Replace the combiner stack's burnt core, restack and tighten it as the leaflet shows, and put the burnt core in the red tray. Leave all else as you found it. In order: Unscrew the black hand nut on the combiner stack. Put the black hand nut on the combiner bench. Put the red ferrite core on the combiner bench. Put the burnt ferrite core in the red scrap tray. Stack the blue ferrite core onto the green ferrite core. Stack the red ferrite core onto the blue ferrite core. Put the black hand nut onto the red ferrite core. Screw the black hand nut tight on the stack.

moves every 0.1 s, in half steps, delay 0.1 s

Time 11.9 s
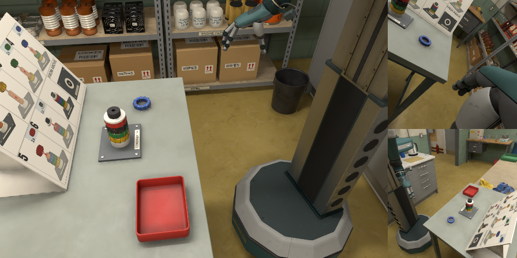C545 R536620460500600499402500522096t515488623i521606624m504606625e524490467

hold
Rm500498500
Ri498500500m500481499
Ri496500500m500456485
Ri495500500m501444462
Rm502458456
Ri498500500m502481468
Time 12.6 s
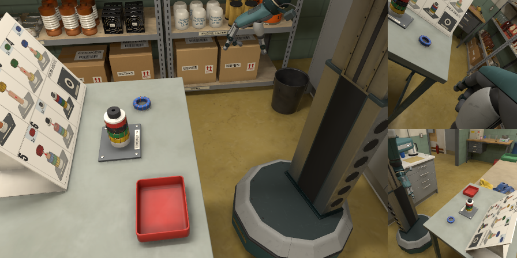C545 R536620460500600499402500522073t515488623i517605624m505548592e524490467

hold
Rm501499493
Rt500501500i499499500m500500495
R489500497500500504500t500511501i499489501
R472498496502498511500t500510503i500490503m500500498
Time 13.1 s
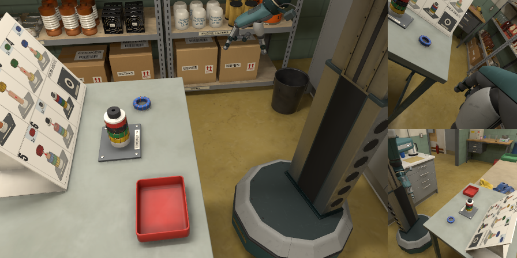C545 R535620460499600499402499522067t515491624i515601625m506543575e524490466

R447496490502496518500t500508501i500493501
R425496485500494526500t500509501i500492501
R411494477501492532500t501520501i501480501m500500497
R404494470499492533500t500500499i500501499m500500501
R405496464498492534500t500504500i500496500m499500500
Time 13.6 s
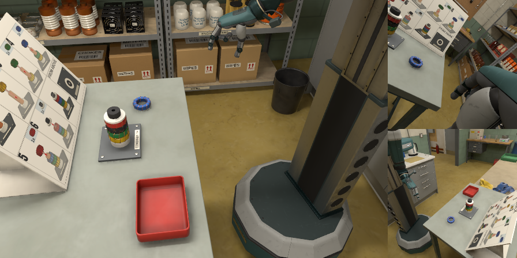C545 R515619455476597499404476516039t516509626i516583627m506543572e522493459

R407496459495490534500t499490498i499511498m500500502
R410496452494490532500
R411496447493490530500i500507499
R415498442492488526500
R421498436491488524500t500499500
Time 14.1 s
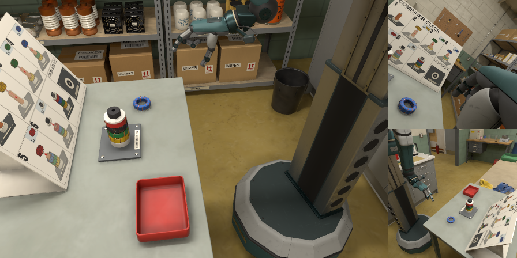C545 R490618442451587491413452510054t515500624i515594625m506543574e520500448

R425498429490488522500
R429498424489488521500
R435498418490486518500
R442498414488486515500
R450498411487486510500
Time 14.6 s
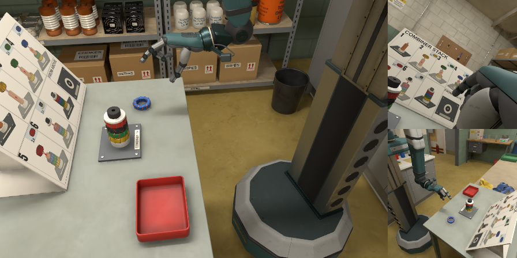C545 R471617421439575476422438505055t515499624i515595625m506543574e520507435

R457498407488486507500
R469500416490486504500
R481500432494490501500
R492500456496492500500
R497500480
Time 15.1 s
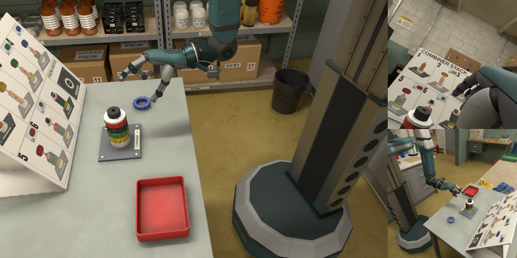C545 R463616402439571464424436502055t515499624i515595625m506543574e522510426

hold
hold
R500500500501500497500
R489508497511498491500
R475516494522496482500
R463524490526494477500
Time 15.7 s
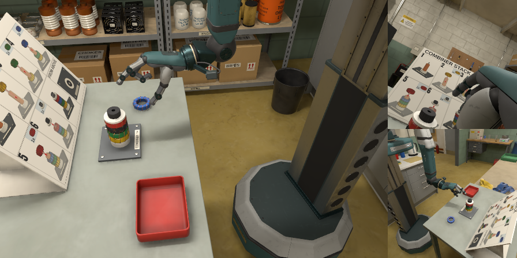C545 R462618401443575467421439498055t515499624i515595625m506543574e523508425

R458530489527494476500
R461532491527492476500
R471530495526492474500
R483524499525490475500
R494518501524490478500
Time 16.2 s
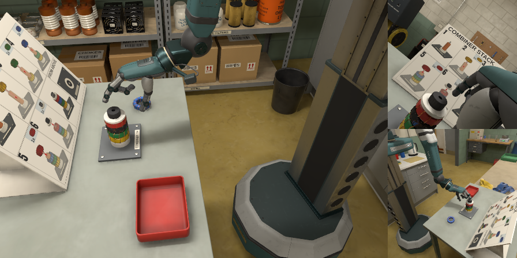C545 R453627399463592484410461479055t515499624i515594625m506543574e523506425

R501518502515492486500
R503522498
R503520482502496499500
R503512467500494500500
R517510463499494498500
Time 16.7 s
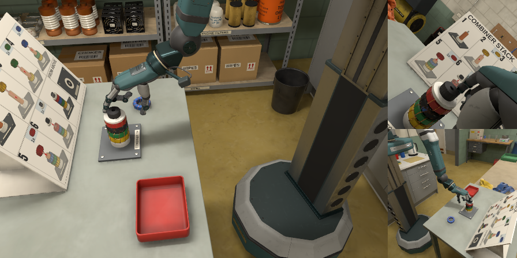C545 R454631398471595491409470471056t515499624i514597625m506543574e523508423

R534508467501494497500i502496501
R546506483501494497500i502493502
R554504500i502489502
R545504519i500487502
R529504532502504499500i499486502
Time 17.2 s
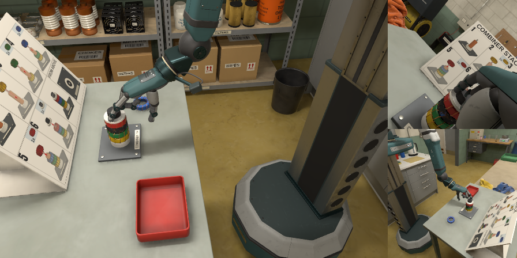C545 R462632393472595490410470467058t515499624i516601624m506543574e524505420

R506506541501508497500i498486502
R487506548499510498500i498486502
R467510542501510497500
R453512531501508494500i497491501
R451514509i497496500
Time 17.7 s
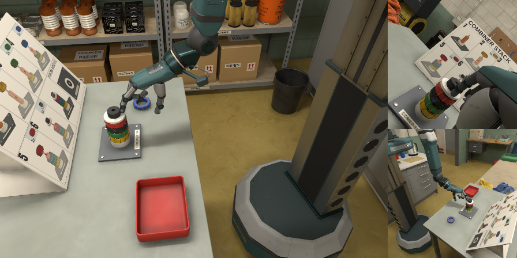C545 R461630401469595491410468472052t515499624i517589626m506543574e523505425

R458516489501500494500i497497500
R477514474501496494500i498497500
R494514464501494494500i500498501
R514512461501492494500
R533510466502492496500i503495501
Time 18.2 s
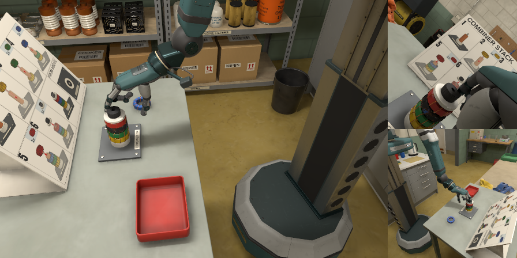C545 R454631396471595490410469471055t515499624i511596625m506543574e524507422

R550508478502492496500i504491502
R556506496i504486503
R547504518501500497500i502484503
R528506534501504497500i501485502
R506508541501508497500i500485502
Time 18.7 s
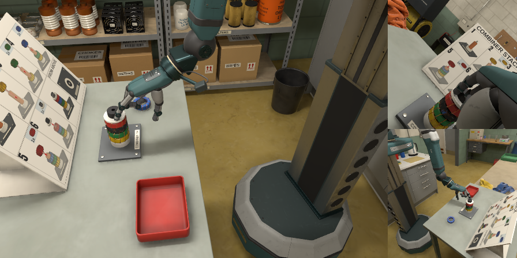C545 R464631394471595490411470467057t515499624i518598625m506543574e524504421

R488508545501510497500
R467510542501510497500i498488501
R454514533501508494500
R452516511i498495500
R459516487503500493500i498496500
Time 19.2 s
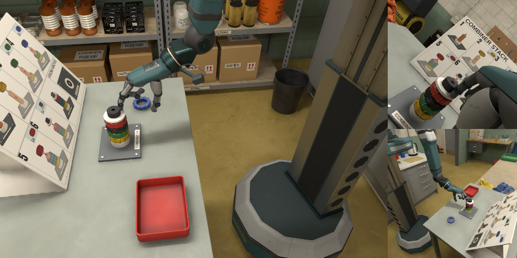C545 R458630402470595491409468473052t515499624i517589626m506543574e523505425

R478516471501496494500i498496500
R496516463501494494500i499497500
R514514461504492495500i502497500
R533510463504490495500i503495501
R549508477i504491502
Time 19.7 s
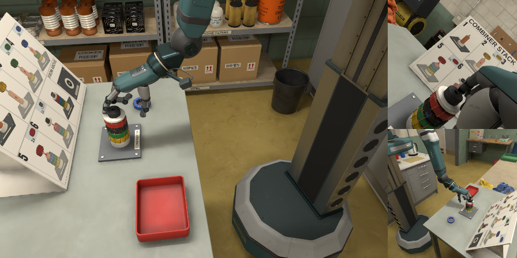C545 R455631395471595490410469469057t515499624i511598624m506543574e524506421

R557506498501496497500i504487503
R548506520501500497500i502486503
R528506534501504497500i501486503
R506508541501508497500i500486502
R487510543501508497500
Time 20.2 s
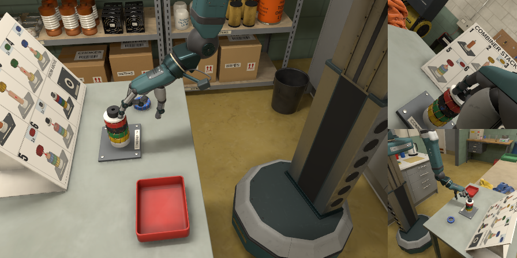C545 R465630396471595490410469468055t515499624i518596626m506543574e524503422

R467512542502510496500
R455514530501508494500
R451516509i498495500
R458516489501500494500i498496500
R478514471503496493500i498496500
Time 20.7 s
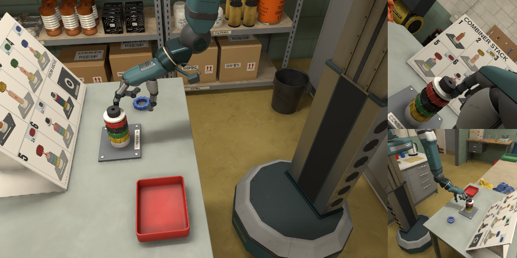C545 R456630401469595491409468473052t515499624i516590626m506543574e523506425

R496514463503494493500i499497500
R514514461501492494500i502497501
R535512465502492496500i503495501
R550508478502492496500i504491502
R556506496i504486503
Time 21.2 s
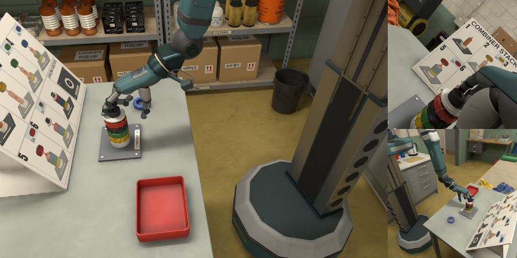C545 R457631393471595490410470468058t515499624i513601624m506543574e524505420

R547506518501500497500i502485503
R528506534501504497500i501485502
R506508541501508497500i500486502
R487510543501508497500i499487501
R469512541502510496500
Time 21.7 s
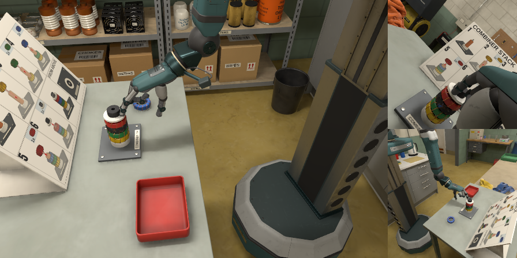C545 R464630398470595490410469470054t515499624i518593626m506543574e524503423

R456514532501508494500i498491501
R451516509i498495501
R458516489503500493500i497497500
R476514473503496493500i498496500
R496514463501494494500
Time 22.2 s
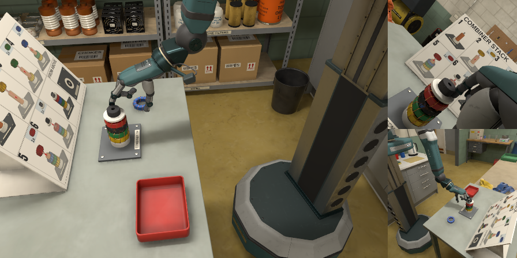C545 R454629400470595491409468472052t515499624i514590626m506543574e523506424

R515514460501492494500i502497501
R535512462502492496500i503495501
R551508476502492496500i504491502
R556506496i503487503
R543506520501500497500i502487502
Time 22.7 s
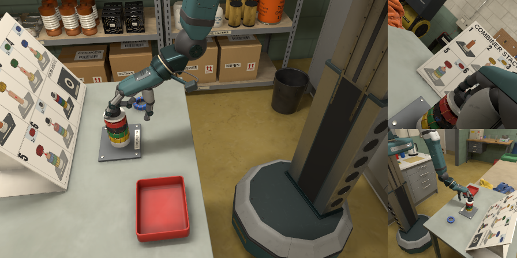C545 R460630392472595490411470467057t515499624i514599625m506543574e525504420

R525508534501504497500i502488502
R505510542501508497500i501488501
R490508544501510497500i499489501
R484502538494514494500
R482494532487518494500
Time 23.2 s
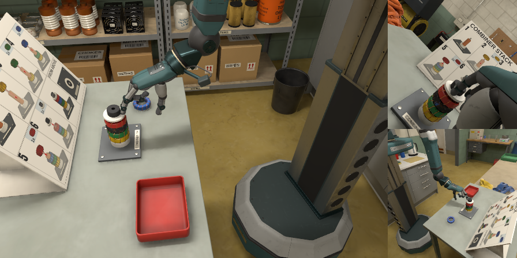C545 R463629400470595490409469471053t515499624i518592626m506543574e524503424

R481492523480520494500i498494500
R484490519478522495500i498497500
R491492512485514498500i498506499
Ri499508499
Ri500508499
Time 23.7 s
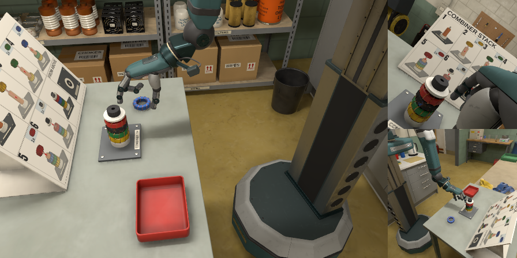C545 R460627404471594480405469490052t515499624i515588626m506543574e523502427

R498500501
R498500501499502498500t500506500i500495500
R494496501490510492500i500494500
R488494500482518485500
R485492498475522482500t500505500i500495500
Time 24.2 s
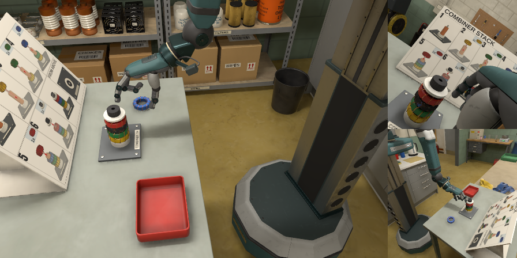C545 R459627404474594476404473496047t515504624i515588625m506543574e523501427

R483494496472526485500t500505500i500494500
R483496496468526487500t500505500
R482496494468526489500t500505500i500495500
R480498491468526494500t500504500i500495500
R480500491467524497500t500504500i500495500
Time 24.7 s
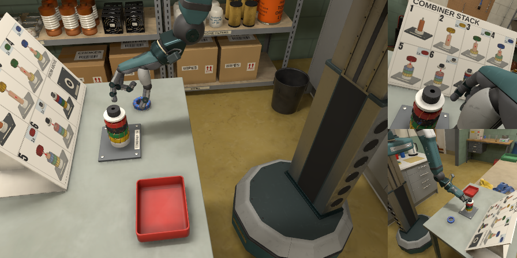C545 R455625401478587457404488524037t515511624i515581625m506543574e523502428

R481500488466524502500t500504500i500495500
R483502487465522505500t500504500i500495500
R484504486465520508500t500504500i500495500
R487506487463518509500t500504500i500495500
R490506487467516511500t500504500i500495500
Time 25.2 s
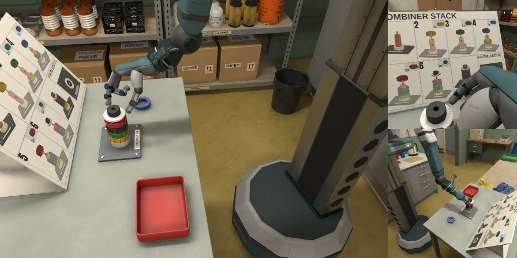C545 R449625397465569437411496546027t515516624i515574625m506543574e522510426

R493504488471512511500t500504500i500495500
R497502492483506506500t500504500i500495500
Rt500504500i500495500
Rt500504500i500495500
Rt500504500i500495500
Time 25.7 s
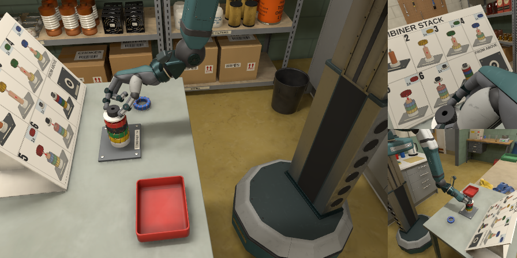C545 R448625394457556429415500552019t515521624i515567625m506543574e522515426

Rt500501500i500499500
Rt501506499i501494498m500500499
Rt501511498i502490497m500500497
Rt501514497i502487496
Rm500500497
